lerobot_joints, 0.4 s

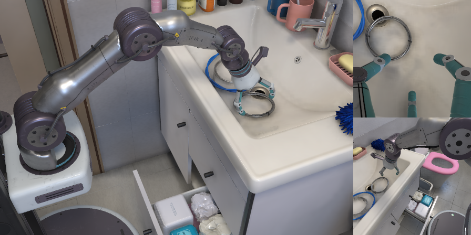R joints 0 49 69 35 98, 624 0 824, 46 0 -89, -12 -99 -6, 84, tips 0 -43 123, 38 22 123, -51 29 122. Torso joints 483. Camera 122 -694 1572, 25 66 -71, 93 -36 -1
{"j1.pos": 0.1, "j2.pos": 49.0, "j3.pos": 69.0, "j4.pos": 34.7, "j5.pos": 97.9, "grip.pos": 70, "thumb_x.pos": 0.0, "thumb_y.pos": -43.4, "thumb_z.pos": 123.2, "index_x.pos": 37.6, "index_y.pos": 21.7, "index_z.pos": 122.9, "middle_x.pos": -50.8, "middle_y.pos": 29.3, "middle_z.pos": 122.2, "t1.pos": 483.3}

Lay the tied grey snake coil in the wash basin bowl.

{"j1.pos": 0.2, "j2.pos": 35.2, "j3.pos": 84.2, "j4.pos": 30.6, "j5.pos": 97.6, "grip.pos": 63, "thumb_x.pos": 0.0, "thumb_y.pos": -43.0, "thumb_z.pos": 123.4, "index_x.pos": 37.5, "index_y.pos": 22.3, "index_z.pos": 123.5, "middle_x.pos": -38.8, "middle_y.pos": 21.9, "middle_z.pos": 123.1, "t1.pos": 483.3}
